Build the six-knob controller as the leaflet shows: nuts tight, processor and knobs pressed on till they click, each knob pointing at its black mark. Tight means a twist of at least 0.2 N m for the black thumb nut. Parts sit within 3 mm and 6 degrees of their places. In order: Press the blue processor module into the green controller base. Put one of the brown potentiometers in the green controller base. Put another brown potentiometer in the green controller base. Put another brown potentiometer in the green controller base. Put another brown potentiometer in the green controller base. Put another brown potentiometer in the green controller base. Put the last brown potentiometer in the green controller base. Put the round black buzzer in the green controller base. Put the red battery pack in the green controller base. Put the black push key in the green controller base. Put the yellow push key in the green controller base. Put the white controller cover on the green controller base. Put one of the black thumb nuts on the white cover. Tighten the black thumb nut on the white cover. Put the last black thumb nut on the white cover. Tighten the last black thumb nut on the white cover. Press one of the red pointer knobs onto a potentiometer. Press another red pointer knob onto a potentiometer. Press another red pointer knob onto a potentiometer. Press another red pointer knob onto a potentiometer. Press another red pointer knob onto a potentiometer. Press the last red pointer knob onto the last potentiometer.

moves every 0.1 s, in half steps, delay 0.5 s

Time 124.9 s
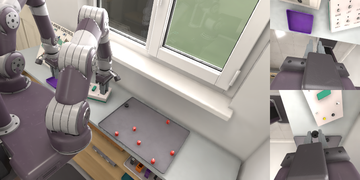C539 R478667444501600499537500593024e472555401 L406664464500600501580500440018e401542439

R500508498
hold
hold
hold
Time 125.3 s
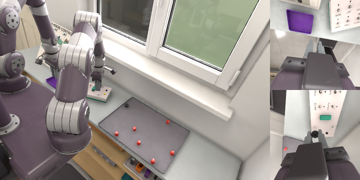C539 R469671453501600500502500600024e468562407 L406664464500600501580500440018e401542439

R500508498
R500518496
R500520496
R500516498
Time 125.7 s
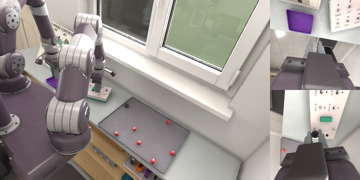C539 R469673453500600500502500600024e468563407 L406664464500600501580500440018e401542439

R500512498
R500508498
R500506498
R500504498
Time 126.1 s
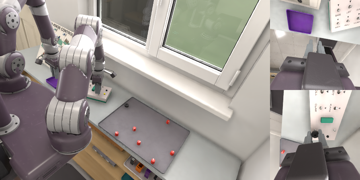C539 R469677453500600500502500600024e468565408 L406664464500600501580500440018e401542439

R500504498
R500504498
R500502498
hold
